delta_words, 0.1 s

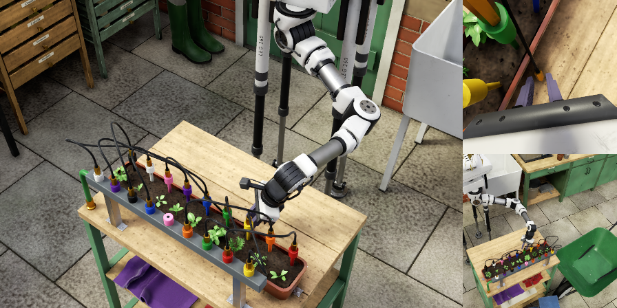R 42 1314 1011, -43 90 7, -4 -10 99, 25. Base. Camera 2199, -1 72 70, 100 1 0

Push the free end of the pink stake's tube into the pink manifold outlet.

R left 10 down 9 tipaway 0 B500500500
